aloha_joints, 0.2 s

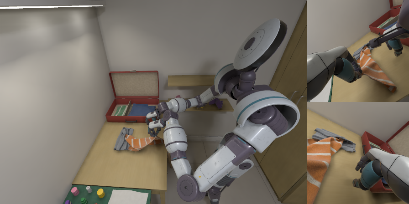R joints 19 38 -26 114 11 -83 54, 602 -280 96, 0 0 -100, 94 -35 0, 34, tips 21 31 153, 30 85 155, 6 86 155. L joints 51 24 -68 119 13 -95 68, 550 -71 188, 6 0 -100, -100 8 -6, 0, tips 21 -49 153, 30 -60 154, 6 -63 154. Torso joints 569. Base. Camera 441 740 1056, 10 -82 -56, -99 -9 -6
[0.882, 0.419, -1.183, 2.077, 0.235, -1.658, 1.181, 0.00, 0.021, -0.049, 0.153, 0.030, -0.060, 0.154, 0.006, -0.063, 0.154, 0.337, 0.663, -0.453, 1.990, 0.186, -1.449, 0.942, 0.28, 0.021, 0.031, 0.153, 0.030, 0.085, 0.155, 0.006, 0.086, 0.155, 0.569, 0.000, 0.000, 0.000]

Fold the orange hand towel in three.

[0.929, 0.415, -1.154, 2.098, 0.281, -1.673, 1.143, 0.00, 0.024, -0.077, 0.141, 0.028, -0.044, 0.147, 0.007, -0.055, 0.150, 0.338, 0.664, -0.452, 1.993, 0.186, -1.450, 0.942, 0.28, 0.021, 0.031, 0.153, 0.030, 0.085, 0.155, 0.006, 0.086, 0.155, 0.569, 0.000, 0.000, 0.000]
